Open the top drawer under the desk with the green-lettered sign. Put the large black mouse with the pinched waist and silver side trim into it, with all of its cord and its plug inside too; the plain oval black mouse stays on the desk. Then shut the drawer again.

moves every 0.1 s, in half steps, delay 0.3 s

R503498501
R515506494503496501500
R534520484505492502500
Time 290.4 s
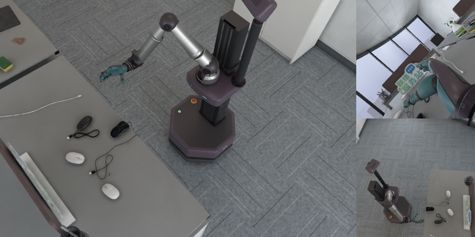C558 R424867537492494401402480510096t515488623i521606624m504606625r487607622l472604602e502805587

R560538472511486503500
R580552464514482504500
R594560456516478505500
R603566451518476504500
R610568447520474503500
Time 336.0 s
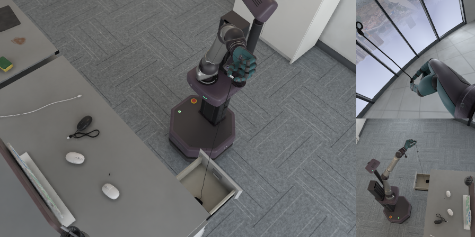C558 R554710424442467425579500439004t514532624i516559626m507544568r490542560l478540555e572782545

hold
hold
hold
hold
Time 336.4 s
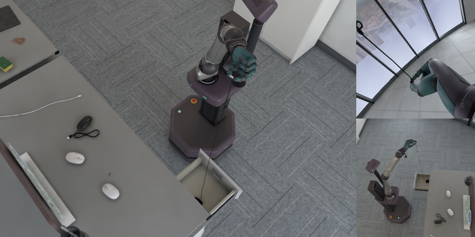C558 R554710424442467425579500439004t514532624i516559626m507544568r490542560l478540555e572782545

hold
Rt501506499
hold
hold
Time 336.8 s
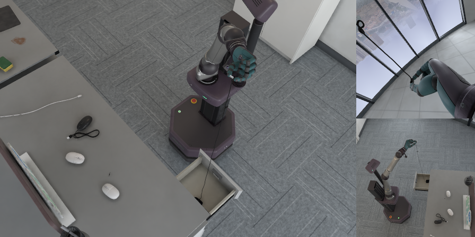C558 R554710424442467425579500439004t514532624i516559626m507544568r490542560l478540555e572782545

hold
hold
hold
R499516503505498497500
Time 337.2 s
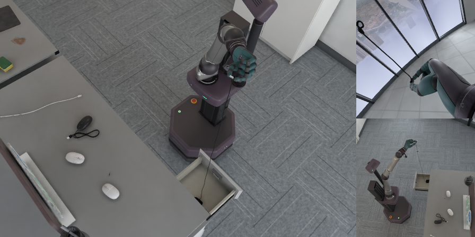C558 R554710424442467425579500439004t515532624i516559626m507544568r490542560l478540555e572782545

R499536503511498494500
R496562502518496488500e506494528
R496578502524494485500
R496598500529494482500
R496610500532492478500
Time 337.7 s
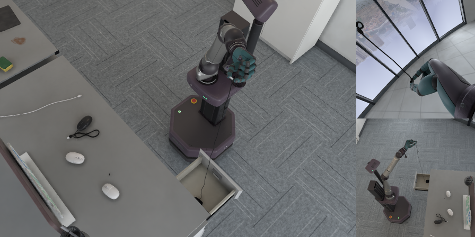C558 R554712423442470424580500439004t515532624i516559626m507544568r490542560l478540555e572782546

R496622500535492477500
R495626498537492476500
R495628498540492476500t501507498i501494498m500500499l500500499
R495628498540492476500t501508498i501493498r500500499
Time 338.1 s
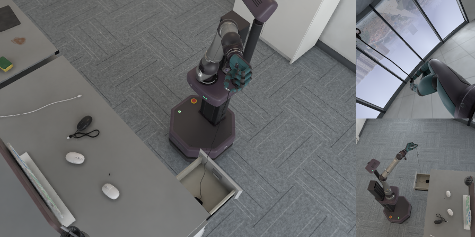C558 R554727423443486419582501442004t515532624i516559626m507544568r490542560l478540555e572781553

R495628498539490475500t501509497i501492497m500501498r500500498l500501498
R494628497537490476500t501508498i501493498
R494628497534490479500t501506498i501494498m500500499
R495630496533490480500t500505499i500495499l501500500
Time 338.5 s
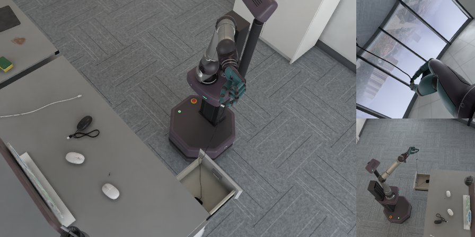C558 R553749422446510416584502446004t515533624i516559626m507544567r490542560l478540554e570780557

R496632497530488484500i500497499m500499501r500500501l501499501
R496632497526486486500i500497499
R496632497523486488500t499500501i500499501m499499508r500498508l500498507
R498630496522484490500t500501501l500499506
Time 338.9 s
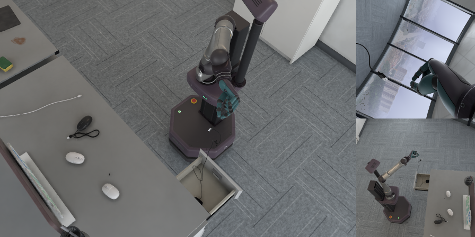C558 R553770421454532418587501451000t516538623i517553624m507544566r490542558l478541553e569780557

R498632496520484491500t500502501i500499501m500500506
R498632496519482492500t500504500
R498622496515484494500t500505500
R497582499t500503499i501496499
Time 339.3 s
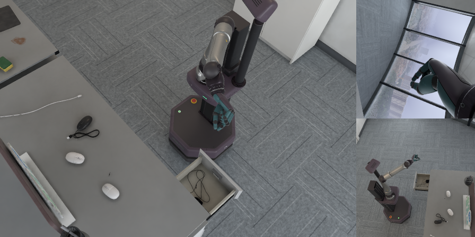C558 R552792420463547420591501458000t515538624i516552625m506543572r490540565l479539558e568780555

Rt501507497i502491497m500500498r500501498l500500498
Rt500505498i501493498m500500497r500500497
Rm500500497r500500497l501500497
Rt500505499m500500497r500500497
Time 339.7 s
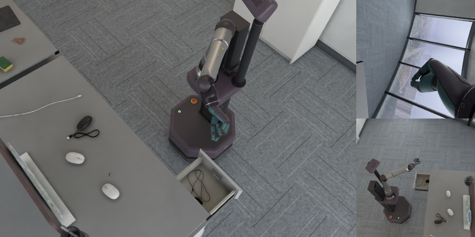C558 R553812419471555422594501466000t515540625i517552626m506543574r490540566l479539559e569781550

Rm500500497l500501498
Rr500501498
Rt501505498i501496498
hold
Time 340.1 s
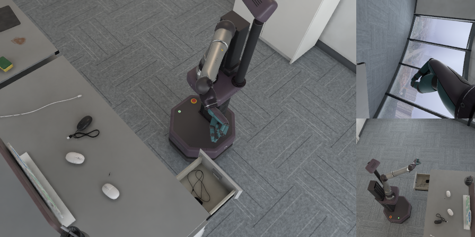C558 R552814419472556422594501467000t515540624i517551625m506543571r490540563l479539556e569781550

Rt500504499i500498500
Rt500504499i500501500m500500502r500500501l501499501
Rt500506498i500499499r500500502l501499502
Ri501496498m500500501r500500501l500500501
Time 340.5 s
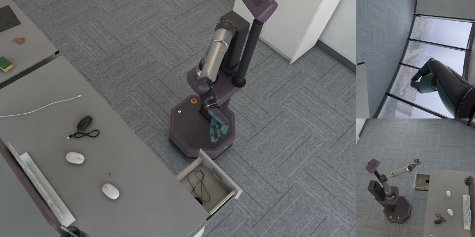C558 R552814419472556422594501467000t515539625i517549625m506543569r490541561l478540555e569781550

R506514503499502498500i501495499m500500499r499500499l500501499
R519538506498504496500
R533568507497506495500
R543592509497508495500m500501499
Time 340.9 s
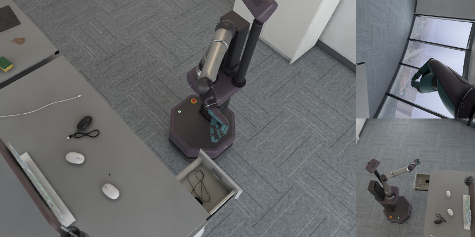C558 R552814419472556422594501467000t515541624i517552625m506543570r490541563l479539557e569781550

R552610508498508492500
R558622510498510492500i501497499r500501499
R560628511498510492500
R560632511498512492500
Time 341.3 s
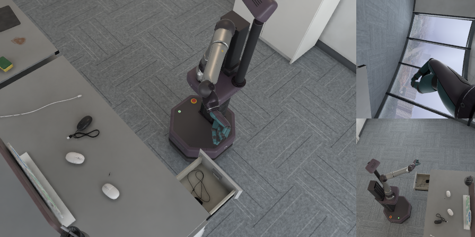C558 R556822419471555422593499464000t515540624i517551626m506544569r490541561l478540555e568780552

R560634511498512492500i500498499
R560634511497512490500t501504499e537516455
R561634512497512490500t501503499i500500499m500500501r500500501e557522446
R561634512497512490500t500503499m500499502l500499501e576532439
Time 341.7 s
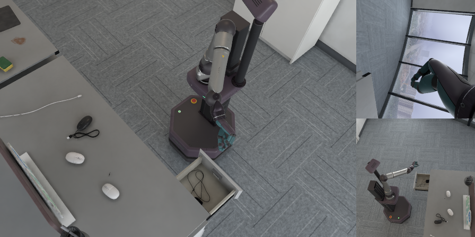C558 R566842420470556423591494460000t515540624i518550625m506544568r490541561l478540555e569781551

R560632511498512492500i500501500r500499502e590542436
R558630510498512492500l501499501
R557630508495512491500m500500501l501500501
R557630508495514491500
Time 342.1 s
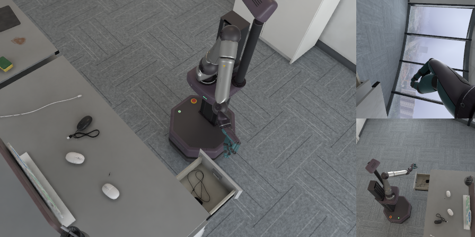C558 R576864422468557424588489454000t515538624i518549625m506544569r490541561l478540556e576784543

R558630510495514491500
R559630509495512491500
R560630511495512491500e609604450
R559632509497512490500e604612457
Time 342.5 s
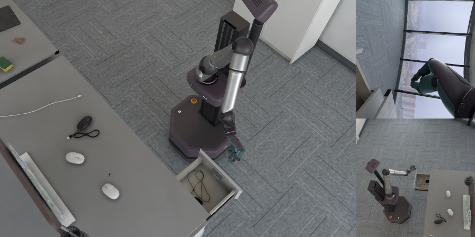C558 R585885423466557426584484449000t514538624i518549625m506543571r490540563l479539557e592793532

R560632511497512490500e593614461
R560634511497512490500e568608457
R559632509498510492500t500503498e555608459
R557634505498510492500e546612459
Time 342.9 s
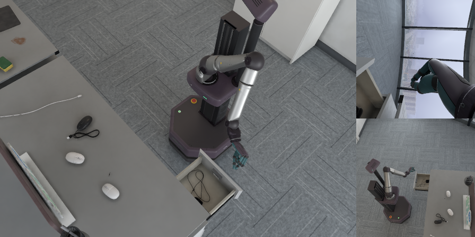C558 R595906424463558427580479443000t514538624i518549625m506543571r490540563l479540557e609808524

R553636501499508494500t500504499e529610453
R548636497497506495500t500505499i500500499m500500499r500500499l500500499e523614454
R537628489498504496500m500500498e515614456
R528620485r500501498l500500499
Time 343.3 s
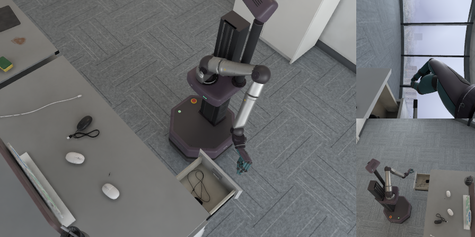C558 R605928425462558428575475439000t514538624i518549625m506543571r490540563l479540557e620825517

R514602479t500504498i500501500
R497582474
R478560468
R464542463l501501499
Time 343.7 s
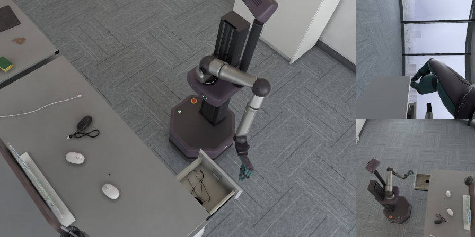C558 R612949424461559429573472437000t514538624i518549625m506543569r490541562l478540556e623843510

R451528456m500500499
R441518450
R426508438
R412506425t500507498i501497498r500500499
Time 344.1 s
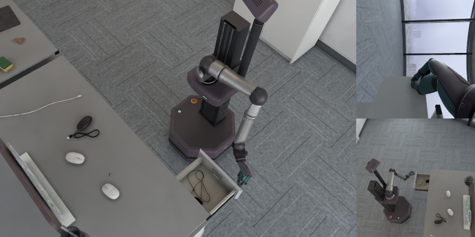C558 R610960419461559429573472437000t514538623i518549625m506543569r490541561l479540556e621855505

R399502414t500508497i501495497m500501498r500501498l500500498
R391500407i501496498m500500497r500501497
R384498403t499503498i500501499m500500497l500500498e416536445
R383498401t500501499i500503500m500500499
